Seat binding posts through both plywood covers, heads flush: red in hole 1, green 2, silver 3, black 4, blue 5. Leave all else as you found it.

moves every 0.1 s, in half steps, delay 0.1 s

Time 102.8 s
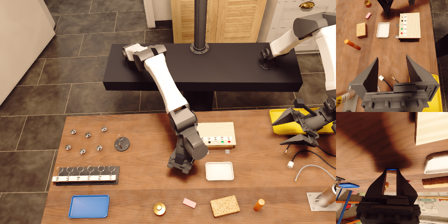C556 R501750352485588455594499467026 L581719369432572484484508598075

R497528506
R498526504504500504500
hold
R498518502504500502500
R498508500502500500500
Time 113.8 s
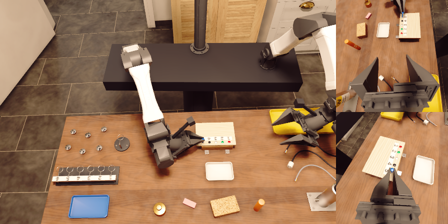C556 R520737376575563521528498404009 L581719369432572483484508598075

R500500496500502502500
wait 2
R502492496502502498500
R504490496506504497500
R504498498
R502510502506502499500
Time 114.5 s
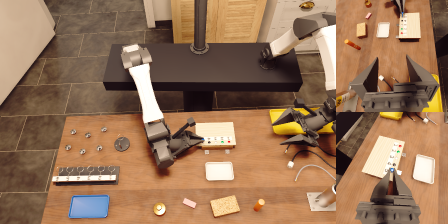C556 R520737376575563520527499404009 L581719369432572483484508598075

R502518504508500499500
R501524506
R501526506510500499500
R501526506
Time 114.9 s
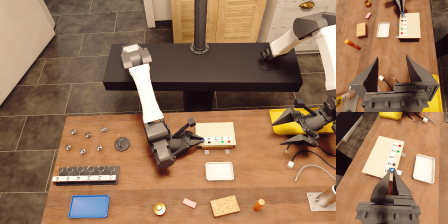C556 R520737376575563521527500404009 L581719369432572483484508598075

R499522506
hold
R498514502504500502500
R498504498500500502500
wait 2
R498506500496498504500
R496508502494496505500
R496508502492494505500
R496510502492494505500
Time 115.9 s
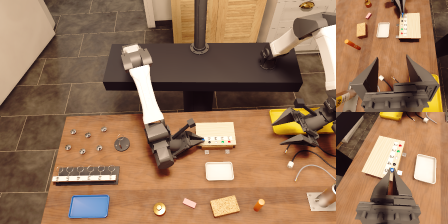C556 R520738376575562521527500404009 L581719369432572483484508598075

R496510502492494505500
hold
R495508494495500506500
R495506490499504508500
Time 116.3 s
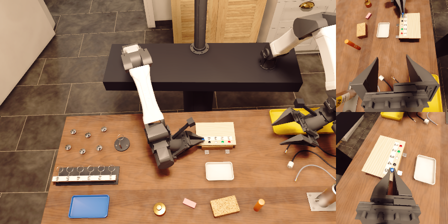C556 R520738377575562521529498404009 L581719369432572483484508598075

R497506488501506508500
R497506488503508508500
R497506488503508508500
R497506488503508508500
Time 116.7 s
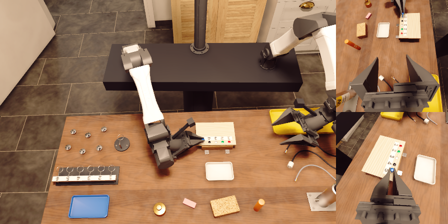C556 R520738376575562521528499404009 L581719369432572483484508598075

R497506488
R497506490501506508500
R499504492500504504500
R500500496500502502500
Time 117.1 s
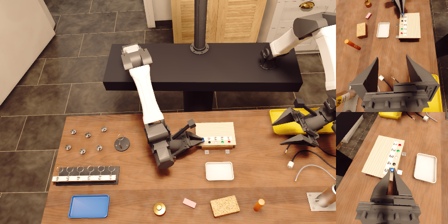C556 R520738376575563521525502403009 L581719369432572483484508598075

hold
R500498498498500500500
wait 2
R500508500502500502500
R500516502502498500500
R502520504494492495500
R501522506487486489500
R502520504489488493500
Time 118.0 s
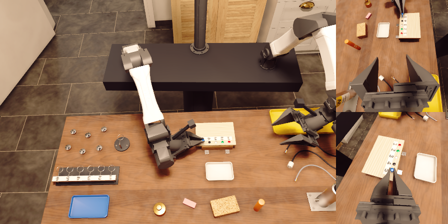C556 R520738376575563521526502403009 L581719369432572483484508598075

R500514502494494497510
R500502498498498500506
R503492494498500500500
R503490494
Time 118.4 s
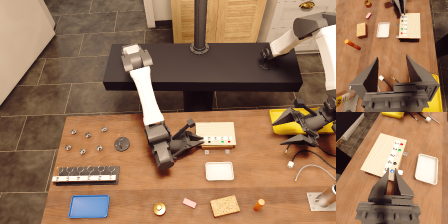C556 R520740377575563522529499404015 L581719369432572483484508598075

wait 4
R493488491490498501500
R485480489478496504500
R471466485457490510500
R458450480434486516516
R440430473412480524500
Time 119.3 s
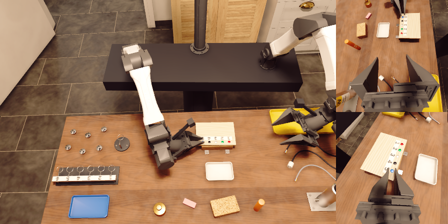C556 R519740377574564521530496405015 L581719369432572483484508598075

R425418461397478529520
R416416454393476535500
R409422456394478539517
R407428464406484540500
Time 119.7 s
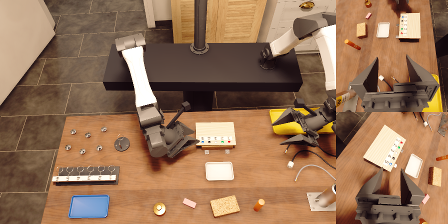C556 R512729375566575500540465415048 L581719369432572483484508598075

R406432472418490539510
R418436479437496529500
R433442482454502520500
R453458486471504510500
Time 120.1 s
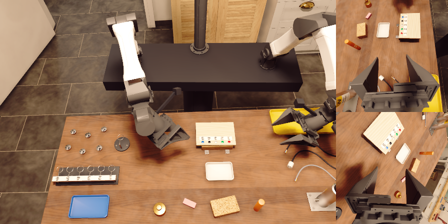C556 R500718372555579474552443436075 L581719369432572483484508598075

R473476492486504505500
R490490497496502502500
R500496500500500500500
R502496502
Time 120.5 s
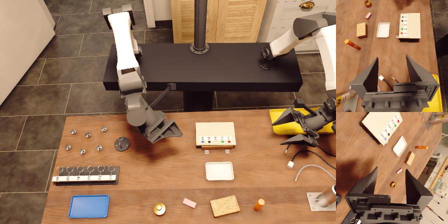C556 R495713371552578465552439441075 L581719369432572483484508598075

hold
hold
hold
hold
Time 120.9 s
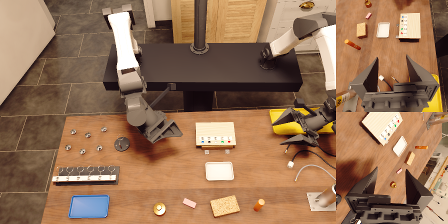C556 R495713371552578465552439441075 L581719369432572483484508598075

R500496500
hold
hold
hold
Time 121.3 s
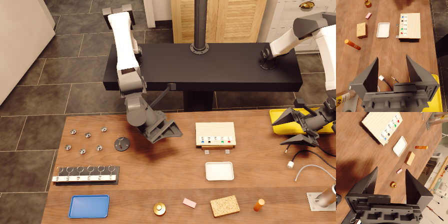C556 R496713371552578465552439441075 L581719369432572483484508598075

done
